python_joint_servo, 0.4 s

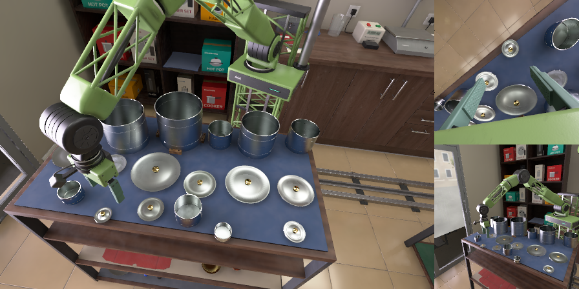R joints 5 53 75 0 53 -5, 1026 -80 1028, -1 0 -100, 0 -100 0, 92. Torso joints 755. Base. Camera 1196 339 1610, -62 -30 -72, -49 87 6
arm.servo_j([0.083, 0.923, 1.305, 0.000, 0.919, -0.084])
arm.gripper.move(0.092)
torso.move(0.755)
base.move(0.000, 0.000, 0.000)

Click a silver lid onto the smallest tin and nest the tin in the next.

arm.servo_j([0.100, 1.019, 1.221, -0.001, 0.897, -0.100])
arm.gripper.move(0.028)
